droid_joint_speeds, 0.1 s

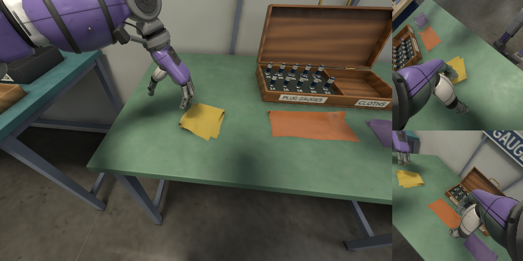R joints -17 96 79 115 -82 80 -164, 449 -326 250, 0 1 -100, 95 31 1, 46, tips 15 16 124, 21 78 125, 4 78 125, -12 77 122. L joints 128 39 -92 85 107 -81 -46, 541 150 102, 1 34 -94, 3 94 34, 80, tips 15 1 124, 21 -94 125, 4 -95 125, -12 -95 121. Torso joints 361. Base. Head 9 49. Camera 184 12 387, 65 10 -75, 15 -99 0

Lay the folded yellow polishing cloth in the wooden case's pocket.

[0.00, 0.00, 0.00, 0.00, 0.00, 0.00, 0.00, 0.51, 0.000, 0.000, 0.000, 0.000, 0.000, 0.000, 0.000, 0.000, 0.000, 0.000, 0.000, 0.000, 0.00, 0.09, 0.02, 0.14, -0.07, 0.16, 0.20, 0.23, -0.001, -0.049, 0.000, 0.000, 0.054, 0.001, 0.000, 0.052, 0.000, -0.001, 0.054, 0.003, 0.000, 0.000, 0.000, 0.00, 0.00, 0.00]
